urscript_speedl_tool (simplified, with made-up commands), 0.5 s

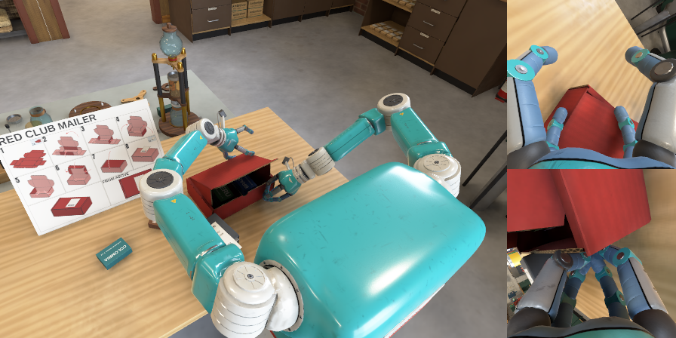R 108 823 684, -71 70 -12, 61 51 -60, 0, tips 0 -5 123, 9 0 124, 0 6 124, -9 0 124. L 19 752 856, 60 62 50, 48 -78 39, 94, tips 0 53 123, 53 0 123, 0 -54 123, -51 0 123. Base. Camera 861, 5 71 70, 100 -8 0

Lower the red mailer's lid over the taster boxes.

right: speedl(in_tool([0.052, -0.025, -0.018, 0.00, 0.00, 0.00]), a=5)
right: rq_move(255)
right: set_thumb([0.000, 0.000, 0.000])
right: set_index([0.000, 0.000, 0.000])
right: set_middle([0.000, 0.000, 0.000])
right: set_ring([0.000, 0.000, 0.000])
left: speedl(in_tool([0.036, 0.031, 0.036, 0.00, 0.00, 0.00]), a=5)
left: rq_move(65)
left: set_thumb([0.000, 0.000, 0.000])
left: set_index([0.000, 0.000, 0.000])
left: set_middle([0.000, 0.000, 0.000])
left: set_ring([-0.002, 0.000, 0.000])
set_base([0.000, 0.000, 0.000])
